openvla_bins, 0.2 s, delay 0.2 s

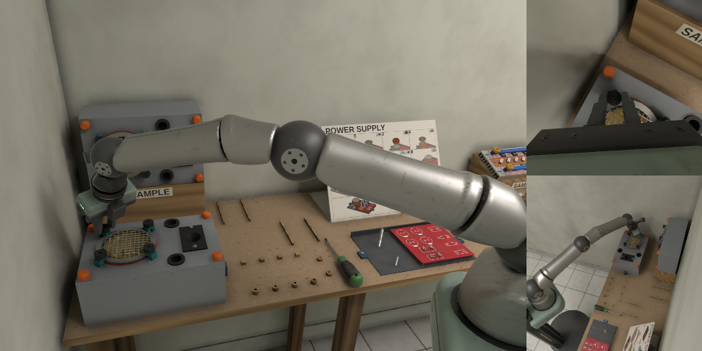R -362 113 891, -34 67 67, 66 -34 67, 23. Base. Camera 670, 4 -89 -45

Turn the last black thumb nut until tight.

128 128 128 124 133 132 49 128 128 128
